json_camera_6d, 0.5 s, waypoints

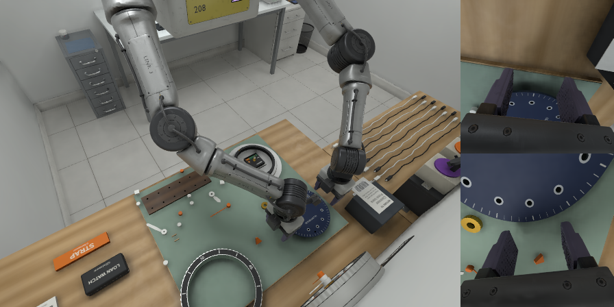R 148 220 740, -2 64 77, 56 64 -52, 60. L 325 131 819, -2 64 77, 56 64 -52, 60. Base. Camera 756, 2 -64 -77
{"right": {"position": [0.148, 0.220, 0.740], "rotation": [0.827, -0.421, 0.373, 0.562, 0.643, -0.521], "gripper": 0.060}, "left": {"position": [0.325, 0.131, 0.819], "rotation": [0.828, -0.421, 0.371, 0.561, 0.644, -0.520], "gripper": 0.060}, "base": [0.000, 0.000, 0.000]}

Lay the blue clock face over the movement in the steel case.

{"right": {"position": [0.158, 0.224, 0.754], "rotation": [0.827, -0.421, 0.373, 0.562, 0.641, -0.522], "gripper": 0.060}, "left": {"position": [0.315, 0.144, 0.825], "rotation": [0.832, -0.417, 0.366, 0.555, 0.641, -0.530], "gripper": 0.060}, "base": [0.000, 0.000, 0.000]}
